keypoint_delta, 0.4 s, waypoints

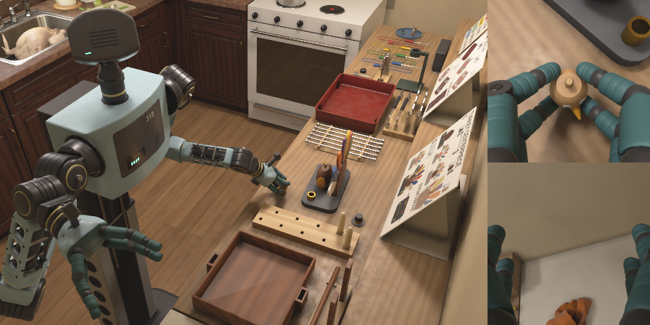R -197 619 487, 76 24 -60, -64 13 -76, 112, tips 19 -66 131, 19 66 131, -19 66 131, -19 -66 131. L 130 1122 1294, 66 71 27, 37 0 -93, 13, tips 19 14 130, 19 -15 130, -19 -17 130, -19 17 131. Base. Camera 1168, 0 62 79, 100 1 0

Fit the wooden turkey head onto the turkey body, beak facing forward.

R500500500500500500500500500 L504443508497500498511500475t500495498i500509496m500510496r500490497 B500500500
